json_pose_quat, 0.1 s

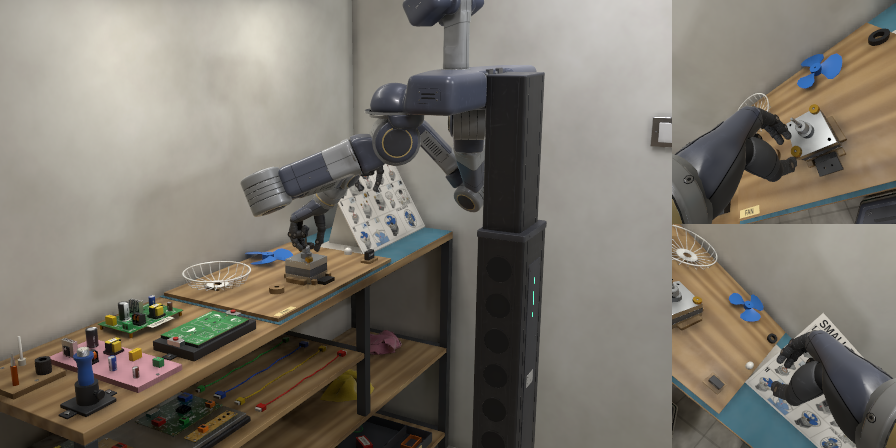R 406 -236 1042, 0 0 -100, 98 21 0, 29, tips 15 25 124, 24 69 125, 6 69 125, -10 41 66, -21 39 59. L 404 82 940, 0 0 -100, -99 -11 0, 28, tips 15 -25 124, 24 -69 125, 6 -68 125, -10 -40 66, -21 -39 59. Base. Camera -680 1646 1476, 52 -82 -24, -84 -53 -2
{"right": {"position": [0.406, -0.236, 1.042], "rotation": [0.001, 0.629, 0.777, 0.000], "gripper": 0.029, "thumb": [0.015, 0.025, 0.124], "index": [0.024, 0.069, 0.125], "middle": [0.006, 0.069, 0.125], "ring": [-0.010, 0.041, 0.066], "little": [-0.021, 0.039, 0.059]}, "left": {"position": [0.404, 0.082, 0.940], "rotation": [0.003, 0.744, -0.669, 0.000], "gripper": 0.028, "thumb": [0.015, -0.025, 0.124], "index": [0.024, -0.069, 0.125], "middle": [0.006, -0.068, 0.125], "ring": [-0.010, -0.040, 0.066], "little": [-0.021, -0.039, 0.059]}, "base": [0.000, 0.000, 0.000]}

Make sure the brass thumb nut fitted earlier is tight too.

{"right": {"index": [0.024, 0.068, 0.126], "ring": [-0.010, 0.041, 0.065], "little": [-0.022, 0.039, 0.060]}, "left": {"position": [0.404, 0.081, 0.962], "rotation": [0.003, 0.720, -0.694, -0.001], "gripper": 0.030, "middle": [0.006, -0.069, 0.125]}}
